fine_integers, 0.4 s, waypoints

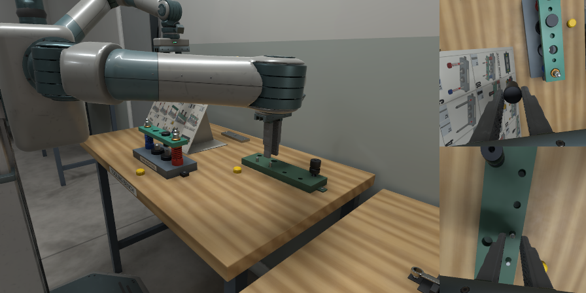R 629 -309 74, 0 0 -100, -100 -6 0, 26. L 492 95 273, 1 0 -100, -100 -6 -1, 31. Base. Camera -17 -908 399, 55 76 -33, 81 -59 0
62900,-30875,7447,22880,-21512,-39,2589,49241,9528,27267,-22816,21492,-34,3091,0,0,0

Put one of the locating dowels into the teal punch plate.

62916,-30934,7408,22883,-21514,-14,2589,37335,3211,18319,-22870,21558,1,8,4,1,0
